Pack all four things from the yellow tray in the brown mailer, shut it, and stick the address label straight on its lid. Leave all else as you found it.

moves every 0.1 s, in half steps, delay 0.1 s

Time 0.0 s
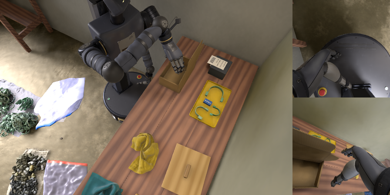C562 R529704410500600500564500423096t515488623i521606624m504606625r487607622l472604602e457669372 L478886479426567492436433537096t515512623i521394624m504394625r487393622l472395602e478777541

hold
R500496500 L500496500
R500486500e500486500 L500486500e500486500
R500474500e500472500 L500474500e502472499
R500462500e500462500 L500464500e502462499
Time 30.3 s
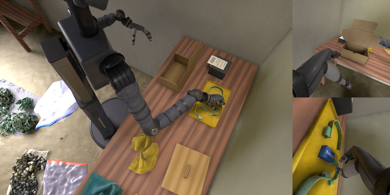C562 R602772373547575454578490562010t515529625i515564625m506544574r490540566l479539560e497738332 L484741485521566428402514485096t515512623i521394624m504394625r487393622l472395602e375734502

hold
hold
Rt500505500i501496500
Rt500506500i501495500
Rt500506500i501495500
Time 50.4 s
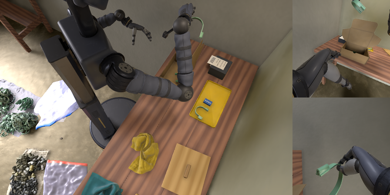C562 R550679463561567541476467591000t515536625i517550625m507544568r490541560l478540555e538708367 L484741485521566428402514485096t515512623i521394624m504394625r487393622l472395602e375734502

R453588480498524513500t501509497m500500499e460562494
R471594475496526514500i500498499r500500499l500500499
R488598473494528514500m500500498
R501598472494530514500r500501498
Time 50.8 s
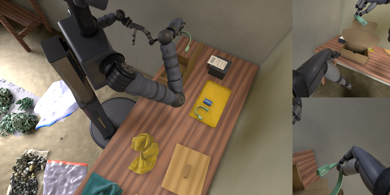C562 R541699458561574528497467594000t515537624i517550625m507544567r490541560l478540554e530721365 L484741485521566428402514485096t515512623i521394624m504394625r487393622l472395602e375734502

R514596475494532514500t501509497i500499499
R524592476494532514500t501508498
R529586478492532515500t500507498i500500499m500500501r500500501
R533582480492534515500l501500501
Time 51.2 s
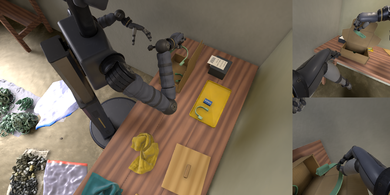C562 R544720452557582510523472593000t515536625i517550625m507544566r490542558l478540553e520731359 L484741485521566428402514485096t515512623i521394624m504394625r487393622l472395602e375734502

R535576484492532515500
R532570488492530515500m500500501r500499501
R523558492494522510500
R512546496497512504500
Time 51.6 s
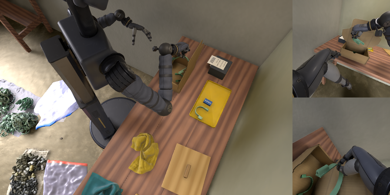C562 R551737448547588493547481586000t515536625i517550625m507544567r490542560l479540554e514736359 L484741485521566428402514485096t515512623i521394624m504394625r487393622l472395602e375734502

R504524498
R499506498500502500500
hold
hold
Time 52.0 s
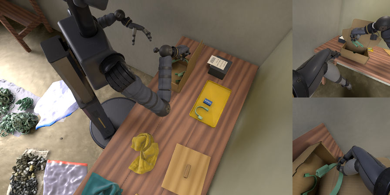C562 R552742447546588491551482584000t515536625i517550625m507544567r490541560l479540554e512737359 L484741485521566428402514485096t515512623i521394624m504394625r487393622l472395602e375734502

R500524500
R500550500
R499576498
R501590497500502500500
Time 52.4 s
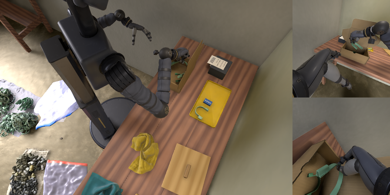C562 R552749447546588491551482584000t515536625i517550625m507544567r490541560l479540554e510738357 L484741485521566428402514485096t515512623i521394624m504394625r487393622l472395602e375734502

R501588497
R497572499
R498552501
R500536500
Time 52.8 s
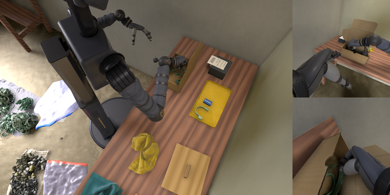C562 R552767447545589490552483584000t515536625i517550625m507544567r490541560l479540554e503742353 L484741485521566428402514485096t515512623i521394624m504394625r487393622l472395602e375734502

R499528498e497500495
R499524498
R500514500
hold
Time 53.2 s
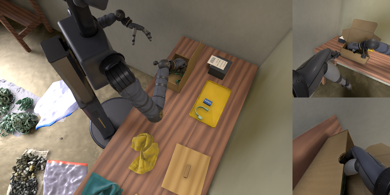C562 R552773447546589490552483584000t514537624i517550625m507544567r490541560l479540554e502742352 L484741485521566428402514485096t515512623i521394624m504394625r487393622l472395602e375734502

R500500500
hold
Rt501506499
Rt501502499
Rt500499500i500501500
Rt500498500i500502501
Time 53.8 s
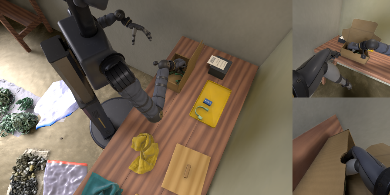C562 R552773447546588490552482584000t514536625i517550625m507544567r490541560l479540554e502742352 L484741485521566428402514485096t515512623i521394624m504394625r487393622l472395602e375734502

Rt500497500i499504501
Rt500496500i499506502
Rt501489500i498518501m500500503r500500502l500500502
Rt501489499i498514500m500499505r500500503
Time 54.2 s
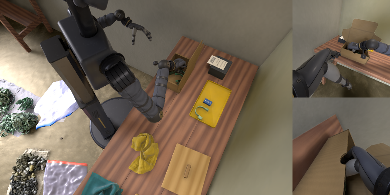C562 R552773447546588490552482584000t514533625i516552626m507544567r490541560l479540554e502742352 L484741485521566428402514485096t515512623i521394624m504394625r487393622l472395602e375734502

Rt501490499i499508499m500499505r500500503l500500503
Rt502492499m500500502
Rt502495500i500499499m500500502r500500502l500500502
Ri500499500
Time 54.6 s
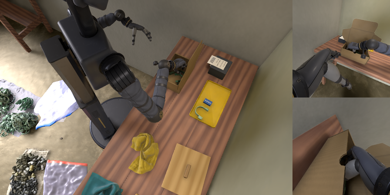C562 R552773447546588490552482584015t514524623i515564626m507543573r490541563l479540557e502742352 L484741485521566428402514485096t515512623i521394624m504394625r487393622l472395602e375734502

Rt502498501r500500502l500499501
hold
Rt502500502r500499501
Rl501499501
Rt502501501
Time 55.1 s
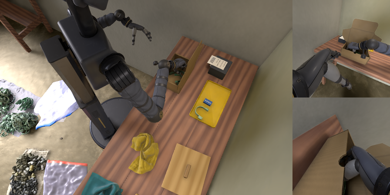C562 R551773447546588490552483584016t515522624i515564626m507543574r490541565l478539559e502742352 L484741485521566428402514485096t515512623i521394624m504394625r487393622l472395602e375734502

hold
R502498499t501505500i500501500
R502480499t501506500
R503456501
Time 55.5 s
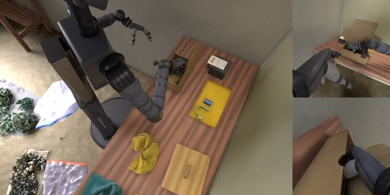C562 R551772446545589490552483584013t515525625i515564626m507543574r491540566l479539560e502742352 L484741485521566428402514485096t515512623i521394624m504394625r487393622l472395602e375734502

R501430502
R497410499
R495400496498496496500t499500500
R495398491496492493500
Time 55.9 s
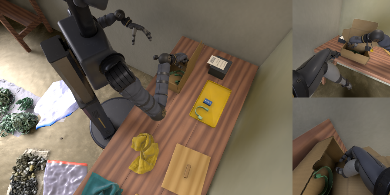C562 R551755446546588491551482584009t516529625i515564626m507543574r491540566l479539560e506741354 L484741485521566428402514485096t515512623i521394624m504394625r487393622l472395602e375734502

R494398485496490493500e544472506
R492398481496490493500
R496398480495492491500
R499400480496492493500
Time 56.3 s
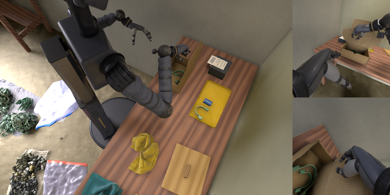C562 R550732443552585492544482588010t515529625i515564626m507543574r491540566l479539560e515735356 L484741485521566428402514485096t515512623i521394624m504394625r487393622l472395602e375734502

R501400481496492493500
R505398479496492493500
R511398478497494495500
R516402475497496495500
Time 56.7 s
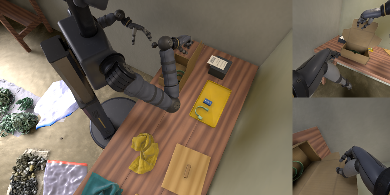C562 R551710439557582493537481591010t515529625i515564626m507543574r491540566l479539560e524727360 L484741485521566428402514485096t515512623i521394624m504394625r487393622l472395602e375734502

R521404471499496494500
R527408465499498494500
R537420455497498495500
R547444443498498496500e526450443
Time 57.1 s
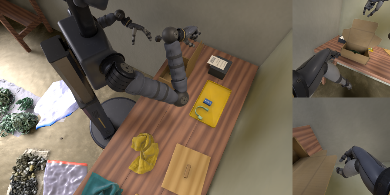C562 R557689432561579494534481592010t515529625i515564626m507543574r491540566l479539560e534716364 L484741485521566428402514485096t515512623i521394624m504394625r487393622l472395602e375734502

R550486428498500496500e504472401
R547526423
R539558428501502497500
R527574436500504496500
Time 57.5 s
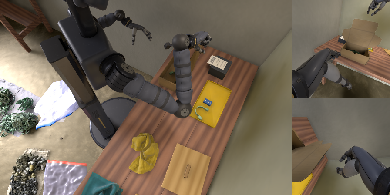C562 R567688416563578493534481592010t515529625i515564626m507543574r491540566l479539560e534711346 L484741485521566428402514485096t515512623i521394624m504394625r487393622l472395602e375734502

R519582442498504496500
R514586445499504498500
R512590446500506500500e415530429
R509592448498506501500e414530444
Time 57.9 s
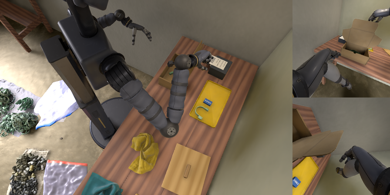C562 R571707403564576491536481591010t515529625i515564626m507543574r491540566l479539560e518718325 L484741485521566428402514485096t515512623i521394624m504394625r487393622l472395602e375734502

R506592452498506501500e415528454
R504592452500508500500
R503594453500510500500
R501596454499510503500
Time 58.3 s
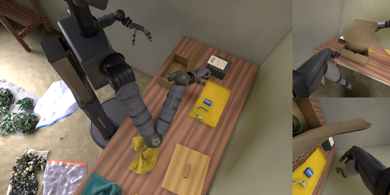C562 R573727392563577487541481589010t515529625i515564626m507543574r491540566l479539560e499724314 L484741485521566428402514485096t515512623i521394624m504394625r487393622l472395602e375734502

R502596456499510503500
R503594458499512503500
R505594461500512504500
R508586469501510502500
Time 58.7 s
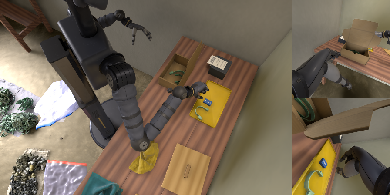C562 R573748382560578482549482586010t515529625i515564626m507543574r491540566l479539560e483729311 L484741485521566428402514485096t515512623i521394624m504394625r487393622l472395602e375734502

R513566482500506500500
R513544491
R508520498501502502500
hold
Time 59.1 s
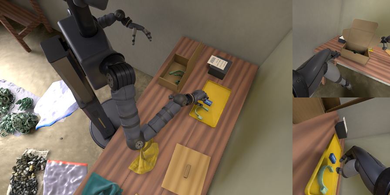C562 R576761378558579480552483584010t515529625i515564626m507543574r491540566l479539560e477732313 L484741485521566428402514485096t515512623i521394624m504394625r487393622l472395602e375734502

R498498501500500500500
hold
R503506496
R508524494
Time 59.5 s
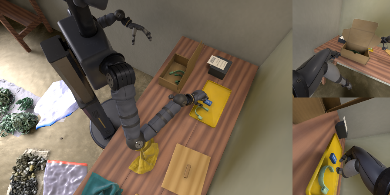C562 R576761378558579480552482583010t515529625i515564626m507543574r491540566l479539560e477732314 L484741485521566428402514485096t515512623i521394624m504394625r487393622l472395602e375734502

R511538492
R510538493
R504534495500498500500
R502530499
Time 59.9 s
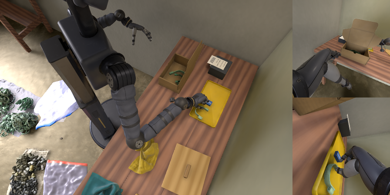C562 R578769377558579480552483583010t515529625i515564626m507543574r491540566l479539560e477733315 L484741485521566428402514485096t515512623i521394624m504394625r487393622l472395602e375734502

R502524499
R502512499
R500504500
hold
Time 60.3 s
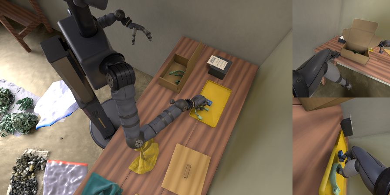C562 R578773376558579480552483584009t514530624i515564626m507543574r491540566l479539560e477734315 L484741485521566428402514485096t515512623i521394624m504394625r487393622l472395602e375734502

Rt501499500
Rt501505500i500494500
hold
Ri501493500
Rt501505500i501493500
Rt501505500i501494500
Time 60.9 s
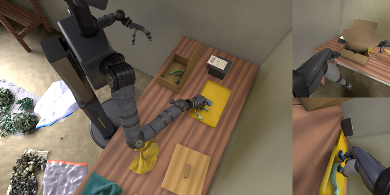C562 R578773376558579480552483584002t514534624i516559626m507543574r491540566l479539560e477734315 L484741485521566428402514485096t515512623i521394624m504394625r487393622l472395602e375734502

Rt501505500i501493499
Rt501505500
Rt501501499i500497499
Rt501505498i501494498m500500499l500501499
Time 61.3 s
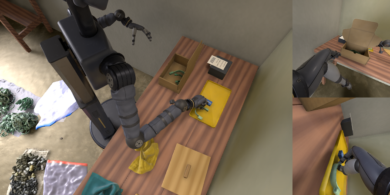C562 R578773376558579480552483584000t514538625i517553626m507543574r491540566l479539560e477734315 L484741485521566428402514485096t515512623i521394624m504394625r487393622l472395602e375734502

Rt502509496i502489496m500500497r500500497l500500498
Rt501507498i501493498l501500497
Rt501505498i501495498m500500497l500500497
Rm500500497r500500497
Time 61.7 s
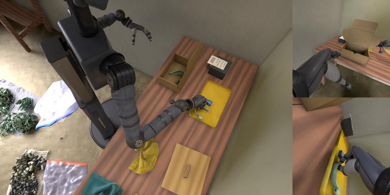C562 R578773376558579480552483584000t515538624i517552626m507543572r491540564l479539558e477734315 L484741485521566428402514485096t515512623i521394624m504394625r487393622l472395602e375734502

Rm500500497l500501498
Rm500500497l500501498
R500490500t500505499i500496499r499501499
R499470498
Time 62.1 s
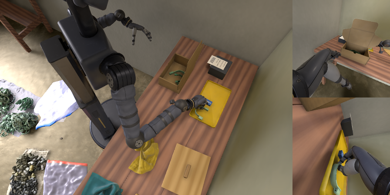C562 R578773376558579480552483584000t515538624i517552625m507543568r491540561l479540555e477734315 L484741485521566428402514485096t515512623i521394624m504394625r487393622l472395602e375734502

R491450491t500504499
R477438474m500500501
R465438464
R466450466
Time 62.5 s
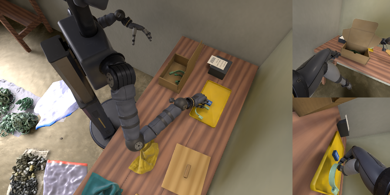C562 R576764374558579481552482584000t515538624i516552626m507543567r490541560l479540554e476730310 L484741485521566428402514485096t515512623i521394624m504394625r487393622l472395602e375734502

R475466475
R489484488
hold
hold
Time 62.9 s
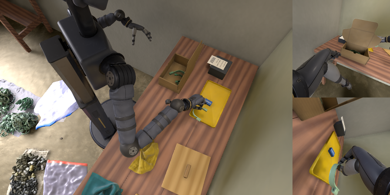C562 R570756368558579481552482584000t515538624i516552626m507543568r490541560l479540554e472723304 L484741485521566428402514485096t515512623i521394624m504394625r487393622l472395602e375734502

hold
R518486509507498501500
R538468521516496501500
R550452535523494501500e557488501
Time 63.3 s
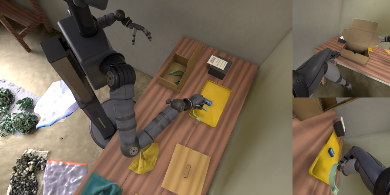C562 R572755369558579483551481584000t515538624i516552626m507543568r490541560l479540554e474723303 L484741485521566428402514485096t515512623i521394624m504394625r487393622l472395602e375734502

R554438546529492503500
R547430554529492503500
R536426560526492502500
R526424563524492503500
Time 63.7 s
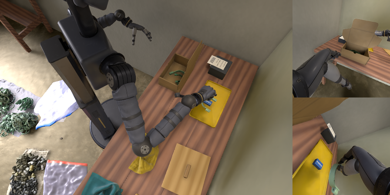C562 R583742380557582502547465581000t515538624i516552626m507543568r490541560l479540554e488719304 L484741485521566428402514485096t515512623i521394624m504394625r487393622l472395602e375734502

R521424566523492501500
R513424568523492501500
R507426569521492500500
R502426572516492501500
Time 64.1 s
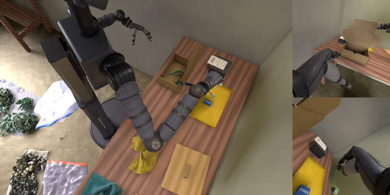C562 R588725395555581520543452576000t515538624i516552626m507543568r490541560l479540554e501718309 L484741485521566428402514485096t515512623i521394624m504394625r487393622l472395602e375734502

R497426572516492501500
R493426572514492501500
R487430575512490501500e549508558
R483430575512492501500
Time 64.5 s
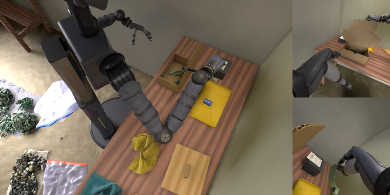C562 R587709411553579532540444572000t515538624i516552626m507543568r490541560l479540554e512718318 L484741485521566428402514485096t515512623i521394624m504394625r487393622l472395602e375734502

R480430574510492502500
R477432576507492501500
R472436576506492499500
R466440577504492500500
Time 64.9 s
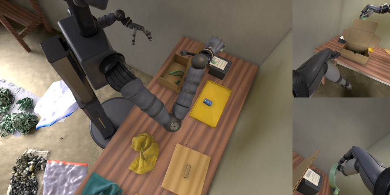C562 R583693428550576541536439571000t515538624i516552626m507543568r490541560l479540554e523718334 L484741485521566428402514485096t515512623i521394624m504394625r487393622l472395602e375734502

R459442576503492501500
R452448575500492500500
R443460576498492501500
R432480568496494502500
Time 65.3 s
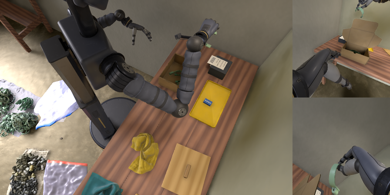C562 R574681446547576545531438572000t515538624i516552626m507543568r490541560l479540554e533715351 L484741485521566428402514485096t515512623i521394624m504394625r487393622l472395602e375734502

R422504555494494501500
R423536529494492501500
R429564503492492502500
R443582482488492502500
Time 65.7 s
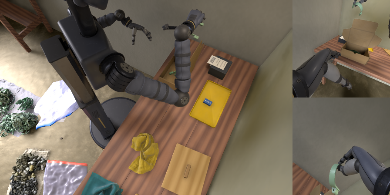C562 R558681458544578544528441576000t515538624i516552626m507543568r490541560l479540554e534716362 L484741485521566428402514485096t515512623i521394624m504394625r487393622l472395602e375734502

R455586470486494503500
R465590464486494503500
R472590460483494502500
R476590458481494503500
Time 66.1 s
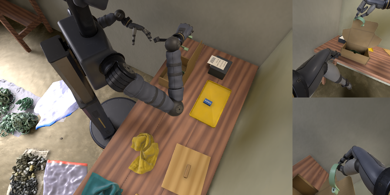C562 R547701452541583538525449583000t515538624i516552626m507543568r490541560l479540554e526723352 L484741485521566428402514485096t515512623i521394624m504394625r487393622l472395602e375734502

R479590457480494504500
R483590455478494505500
R487590455475494504500
R491592457475496504500
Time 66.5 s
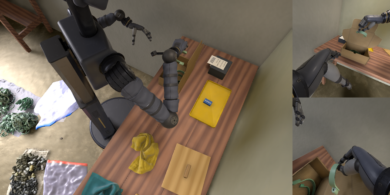C562 R542721442537589527522464590000t515538624i516552626m507543568r490541560l479540554e519725337 L484741485521566428402514485096t515512623i521394624m504394625r487393622l472395602e375734502

R493588461475496504500
R495572473481498503500
R498552488488500504500
R498528496
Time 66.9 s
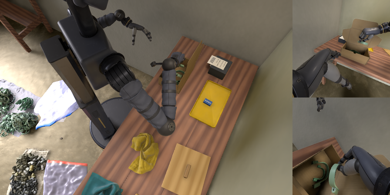C562 R540740433534593512520480596000t515538624i516552626m507543568r490541560l479540554e514724328 L484741485521566428402514485096t515512623i521394624m504394625r487393622l472395602e375734502

hold
hold
hold
hold
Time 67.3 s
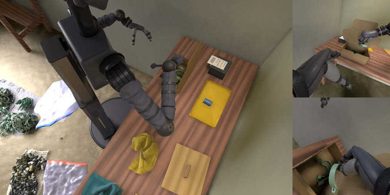C562 R540744432533594510521483596000t515538624i516552626m507543568r490541560l479540554e514725328 L484741485521566428402514485096t515512623i521394624m504394625r487393622l472395602e375734502

hold
R501498502
hold
hold
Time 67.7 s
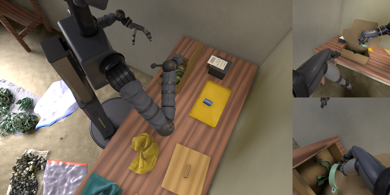C562 R540743433533594510521482596000t515538624i516552626m507543568r490541560l479540554e514725328 L484741485521566428402514485096t515512623i521394624m504394625r487393622l472395602e375734502

hold
R500522500499498498500
R499548498
R497574499500500500500
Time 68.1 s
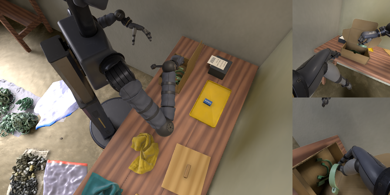C562 R540747433534594510520483597000t515538624i516552626m507543568r490541560l479540554e513725328 L484741485521566428402514485096t515512623i521394624m504394625r487393622l472395602e375734502

R497586499
R497580499
R500566500
R500548500
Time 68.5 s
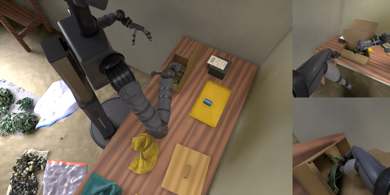C562 R539764433533594510520483596000t515538624i516552626m507543568r490541560l479540554e506729326 L484741485521566428402514485096t515512623i521394624m504394625r487393622l472395602e375734502

R499534498
R499526498
R498524501
R500514500
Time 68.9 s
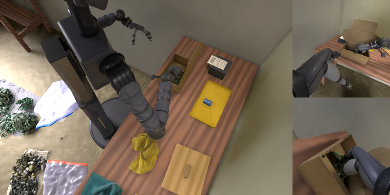C562 R539772432534594510520483596000t514538624i516552626m507543568r490541560l479540554e503731326 L484741485521566428402514485096t515512623i521394624m504394625r487393622l472395602e375734502

R500504500
hold
hold
Rt501504499i501497499
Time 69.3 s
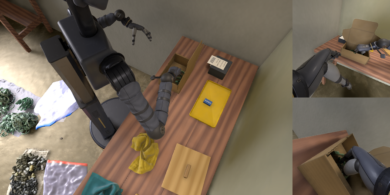C562 R539773433534594510520483596000t514538624i516552626m507543568r490541560l479540554e503731326 L484741485521566428402514485096t515512623i521394624m504394625r487393622l472395602e375734502

Rt500501500i500499500
Rt500499500i500501500
Rt500498500i500502500
Rt500496500i500503500
Rt500496500i499508501
